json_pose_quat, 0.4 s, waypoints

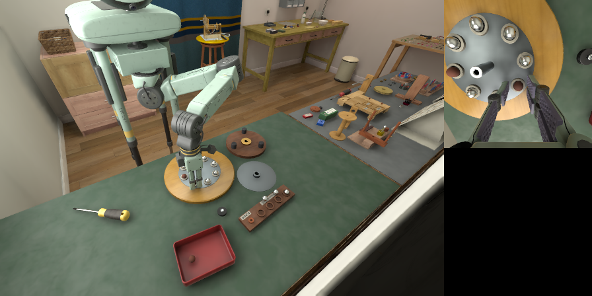R 647 -32 43, 0 0 -100, 98 -19 0, 34. Base. Camera 1083 -218 619, -61 43 -67, 56 83 2
{"arm": {"position": [0.647, -0.032, 0.043], "rotation": [0.000, 0.772, 0.635, -0.002], "gripper": 0.034}, "base": [0.000, 0.000, 0.000]}

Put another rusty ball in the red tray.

{"arm": {"position": [0.648, -0.032, 0.043], "rotation": [0.000, 0.772, 0.635, -0.001], "gripper": 0.009}}
